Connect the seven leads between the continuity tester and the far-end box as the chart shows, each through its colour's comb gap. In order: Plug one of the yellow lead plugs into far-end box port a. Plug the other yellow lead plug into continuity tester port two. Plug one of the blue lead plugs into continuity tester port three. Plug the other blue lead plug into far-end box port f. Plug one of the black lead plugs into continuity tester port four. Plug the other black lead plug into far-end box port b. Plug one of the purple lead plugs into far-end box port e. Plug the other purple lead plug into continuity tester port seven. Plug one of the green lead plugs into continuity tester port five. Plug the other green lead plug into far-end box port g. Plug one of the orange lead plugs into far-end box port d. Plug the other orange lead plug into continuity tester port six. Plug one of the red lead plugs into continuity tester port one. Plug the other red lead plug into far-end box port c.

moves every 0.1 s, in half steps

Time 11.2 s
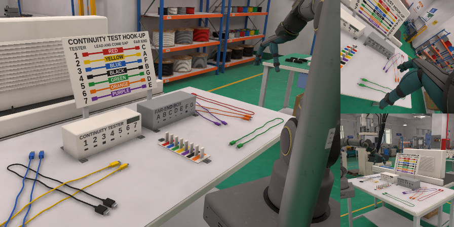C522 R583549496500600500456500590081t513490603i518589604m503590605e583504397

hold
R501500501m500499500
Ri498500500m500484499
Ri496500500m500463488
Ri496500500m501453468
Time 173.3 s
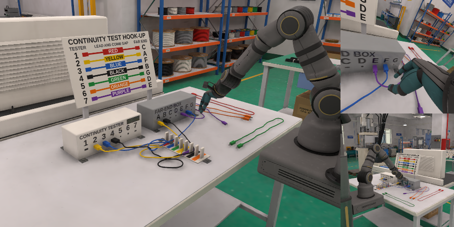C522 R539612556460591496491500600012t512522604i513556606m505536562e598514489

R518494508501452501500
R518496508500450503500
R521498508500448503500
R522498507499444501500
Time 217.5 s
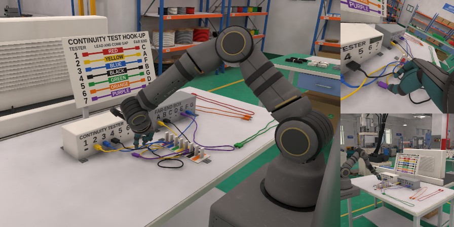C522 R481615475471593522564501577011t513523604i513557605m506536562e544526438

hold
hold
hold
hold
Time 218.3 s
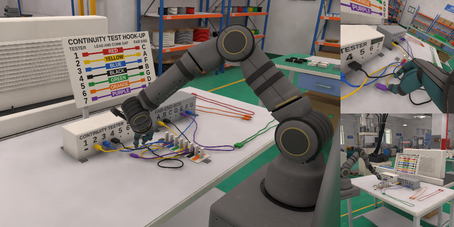C522 R480615476469592523561501579011t513523604i513556605m506536562e543526438

R474550521507480507500
R481550515505484506500
R491542508
R499532501
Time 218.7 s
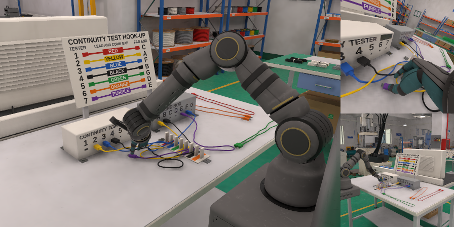C522 R477622478464591523554500584011t513523604i513556605m506536562e540530439

R506522497
R512514495
R511512498
Rt496499501
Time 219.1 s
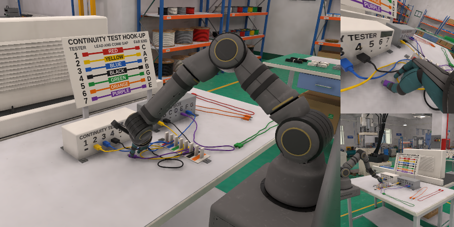C522 R477625477463590523553501585010t517524604i513556605m506536562e540530439

R506508500t494499501
Rt492499500
Rt491499500
Rt490499500
Rt493504500i500495500
Rt495504500
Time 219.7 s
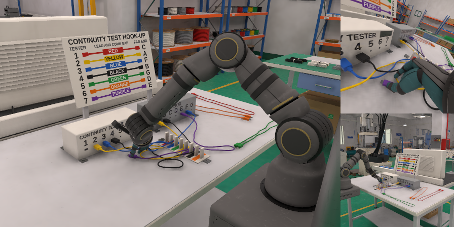C522 R478625477462590523553501585009t518524605i513555606m506536562e540530439

Rt495505500i500495500
Rt495505500i501494500
Rt494505500i500495500
Rt494506500i500494500
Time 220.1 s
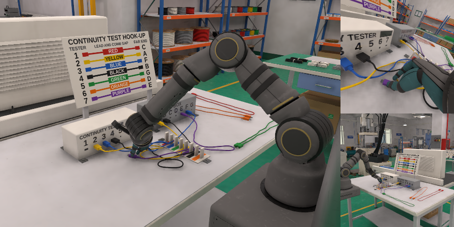C522 R478625477462590523553501585004t518526605i513549606m506536562e540530439

Rt494507499i500494499
Rt494509499i501495499
Rt494510498
Ri500499500
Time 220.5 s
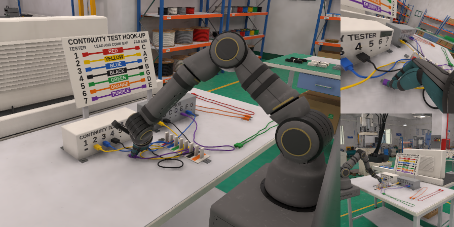C522 R478624477462590523553501585000t519528606i514544606m506536562e540530439

Rt495511496i501493497m500500499
Ri501492497m500500498
Rt495512496i501492497
Rt495513496i501494498m500500498
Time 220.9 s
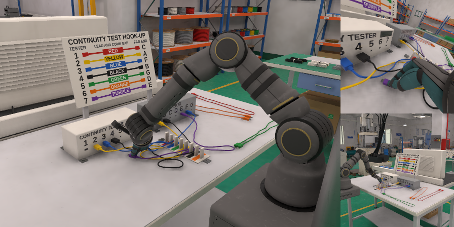C522 R478624477462590523553501585000t518529605i514540604m506536561e540530439

R504508504
R504494504t495508498i500500499
R507476502500500497500t495500499i499509501m500500502
R513454493500492500500t495494499i498516501m500500503
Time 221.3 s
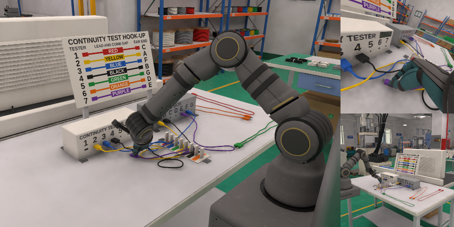C522 R478623477463590523553500585000t515531605i514545605m506536561e541529439

R519436482500484500500t497491500
R522438477500482500500
R521450478500484500500t499497500
hold
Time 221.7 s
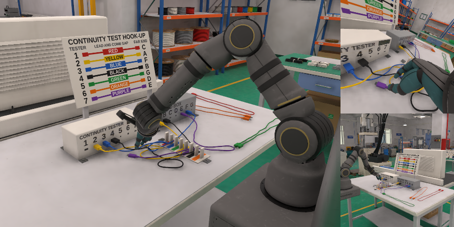C522 R481614474461590519545500589011t513523605i513556605m506536562e547521436

R507486493500494500500
hold
hold
hold
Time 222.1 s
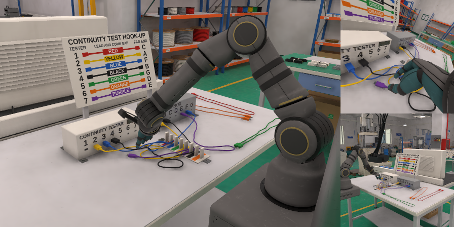C522 R482613473461590519543500590011t513523605i513556605m506536562e549520435

hold
hold
hold
hold
R493512507500492500500
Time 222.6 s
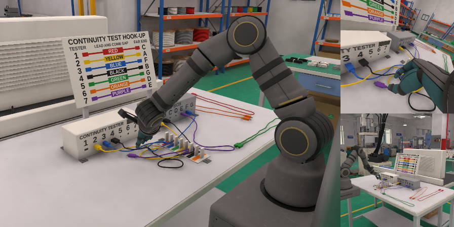C522 R482613473461590519543500590011t513523605i513556605m506536562e549520435

R481526512500484500500
R471548519500474500500e482530530
R465560521500470500500
R472562517500476500500
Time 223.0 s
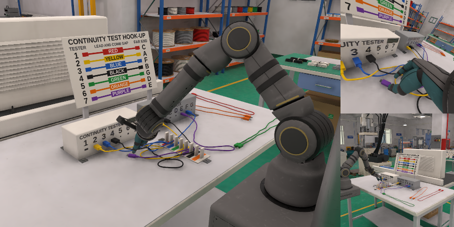C522 R478619475459590515534500594011t513523605i513556605m506536562e547523438

R483554511500484500500
R493534504
R497518503
hold
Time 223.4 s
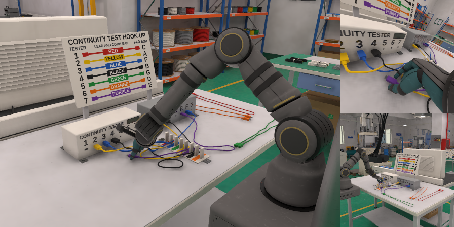C522 R475625476458590512527500596011t513523605i513556605m506536562e544527441

hold
hold
Rt500506500i500495500
hold
Ri501494500
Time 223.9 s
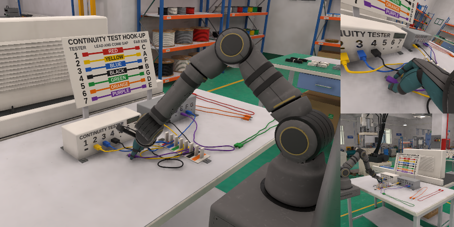C522 R475625476458590511527500596007t513526605i513553606m506536562e544527441

Rt500506500i501494500
Rt499505500i501494500
Rt500505498i501495498
Rt500513495i502488495m500500498
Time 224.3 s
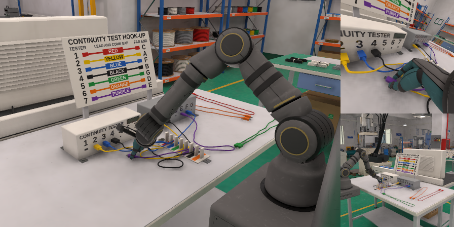C522 R475625476458590511527500596003t514527605i513549606m506536562e544527441

Rt501521491i503481491m500500497
Rt501522491i503481491
Rt501522491i502480491m500500497
Ri500480490m500500497
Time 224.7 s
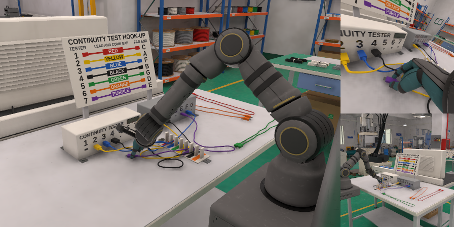C522 R475626476458590512527500596000t513529604i516549605m506536559e544527441

Rt503521491
Ri503480491m500500497
hold
R501498501
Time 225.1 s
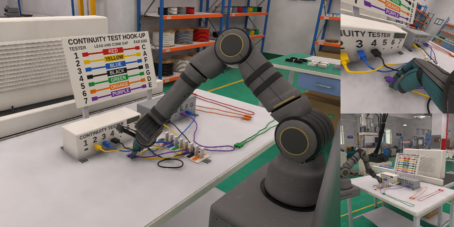C522 R475626476458590512527500596001t513529604i513549605m506536556e544527441

R501484501m500500498
R503466503
R505446509500506500500t502514495i502485494m500501498
R513440520499516499500t501509498i501490497
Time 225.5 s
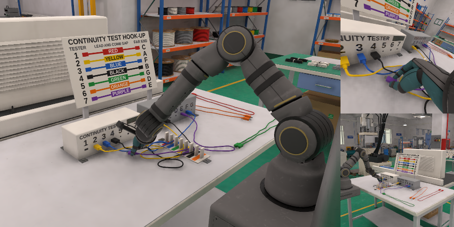C522 R476622476458590512527500596001t513529604i513549605m506537554e545525440

R524452544499534499500
R537470567497550497500t501510497
R546488586497566497500
R550498596497572497500
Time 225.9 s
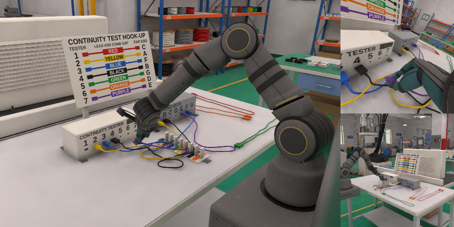C522 R479616483462591518544500590002t514529605i513549606m506537553e547525441

R535506598497566497500
R516514591499552499500t501511496i502489496
R498518575499532499500t501513496i502487495
R488518555t502515495i503485494
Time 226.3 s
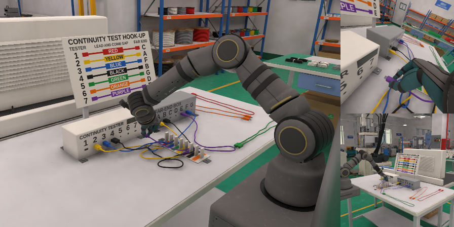C522 R484617500472591529573501569002t514529605i513549606m506537553e543533446

R489512532t502517494i503483493
Rt502520492i504481492
Rt502521491i504480490
Rt501515494i503486494
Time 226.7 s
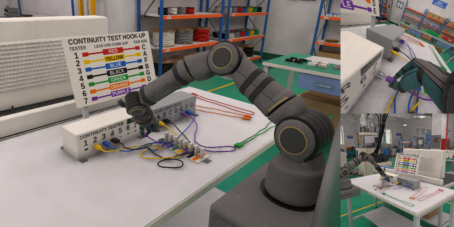C522 R483619504472592529574501567001t514529604i513549605m506537553e541537448

Rt500509497i502491497
hold
R497498503503498500500
R493500507504494502500
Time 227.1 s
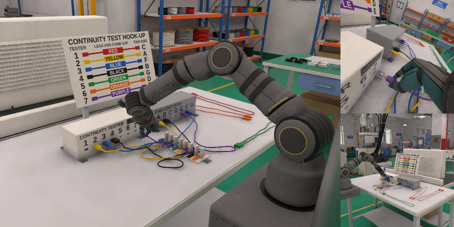C522 R483619504472591530574501567002t514529604i514550606m506537553e541537447

R487500512507486505500
R484500518507482507500
R482500519508480509500
R484500518507482507500
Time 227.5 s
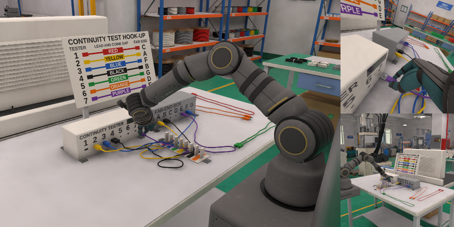C522 R481619506468590530570500572002t514529604i514550606m506537553e541536448

R487500512505486506500
hold
hold
hold
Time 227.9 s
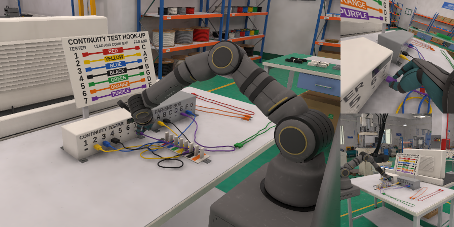C522 R478619507464588530564500577002t514529604i514550606m506537553e542536448

R501498501
hold
R501498501500502500500
R501498501501508499500
R500498503501516499500
hold
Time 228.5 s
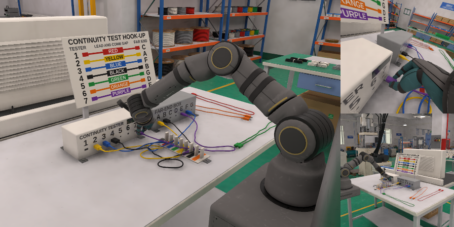C522 R479619508465588532566499575002t514529604i514550606m506537553e541537448

hold
R500500500500504500500
hold
hold
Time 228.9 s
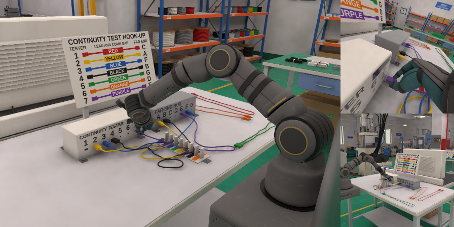C522 R479619508466588534570499572002t514529604i514550606m506537553e540538448

hold
R500500500503500503500
R500500500504500504500
hold
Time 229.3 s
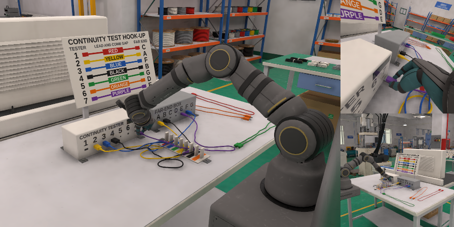C522 R478619508465587535570499572002t514529604i514550606m506537553e540538447

R501500499503500503500
hold
hold
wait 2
R498498504
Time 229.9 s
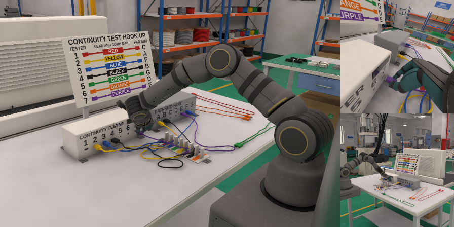C522 R478619508465586536570499572002t514529604i514550606m506537553e540538447

R495498507
R492498510499500501500
R491498508
hold
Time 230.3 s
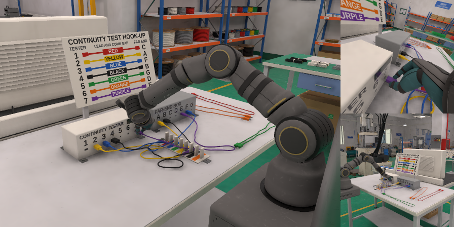C522 R478619508464587535570499572002t513529604i514550606m506537553e540538447

Rt503510497i501488496
Rt504512496i502486494
Rt504514495i503484493
Rt504516494i503482492
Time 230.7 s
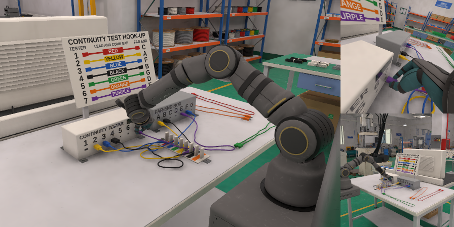C522 R477619509464587535570500572002t513529604i513549605m506537553e540539448

Rt504519493i503481492
Rt504521492i504479491
R497502503t504525489i505475488
R493502504500502500500t505526488i505473486
